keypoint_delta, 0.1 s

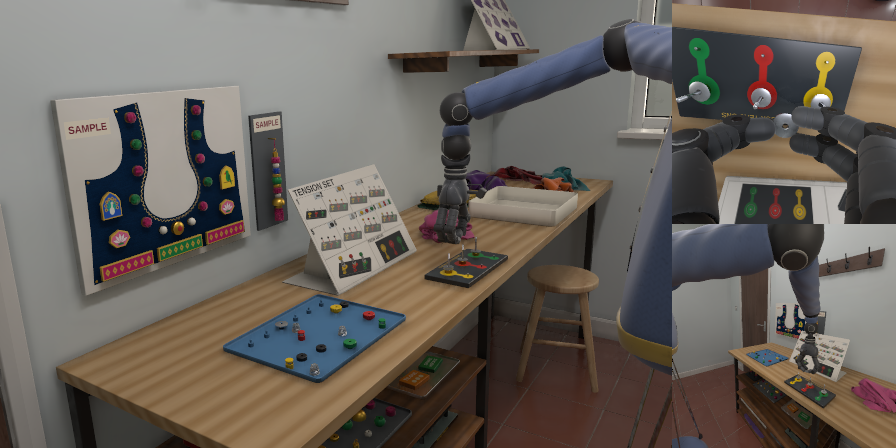R 308 490 1578, 0 100 0, -57 0 -82, 15, tips 0 -20 158, 15 17 160, -15 17 160. Camera 581, -1 26 96, 100 4 0

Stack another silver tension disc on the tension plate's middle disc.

R522503518494500486510500511t500503499i500498499m500498499
